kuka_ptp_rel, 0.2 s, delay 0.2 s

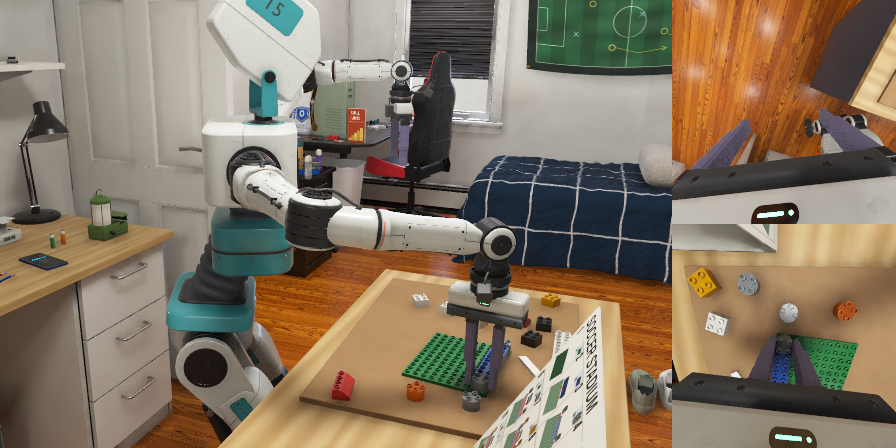R joints 90 74 -97 78 -89 83 -53, 451 -537 38, 0 0 -100, -83 56 0, 30. L joints -34 132 38 79 124 -92 15, 477 402 267, 0 0 -100, 0 -100 0, 128. Torso joints 311. Base. Camera 86 -1510 610, 10 96 -28, 99 -10 1

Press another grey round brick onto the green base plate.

R: PTP_REL {A1 0.07, A2 0.07, A3 0.05, A4 0.14, A5 -0.03, A6 0.11, A7 0.07}
R: GRIP(41.7)
